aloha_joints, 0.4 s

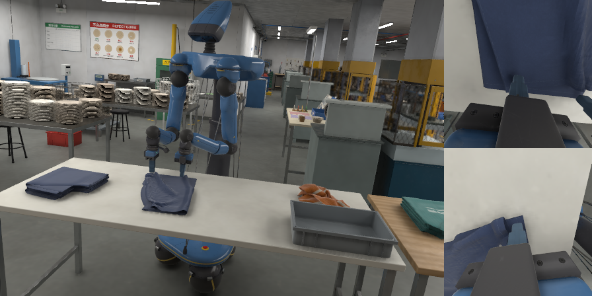R joints -33 10 100 0 -110 86, 423 11 30, 0 0 -100, -79 -61 0, 0. L joints -8 -16 129 2 -110 48, 332 173 37, 4 -4 -100, 63 -78 5, 0. Torso joints 665. Base. Camera 1501 1622 687, -69 -68 -25, -71 70 8
[-0.143, -0.272, 2.247, 0.031, -1.927, 0.837, 0.00, -0.584, 0.178, 1.747, 0.003, -1.925, 1.499, 0.00, 0.665, 0.000, 0.000, 0.000]

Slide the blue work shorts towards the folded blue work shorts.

[-0.180, -0.267, 2.214, 0.006, -1.944, 0.843, 0.00, -0.583, 0.174, 1.735, 0.004, -1.909, 1.498, 0.02, 0.665, 0.000, 0.000, 0.000]
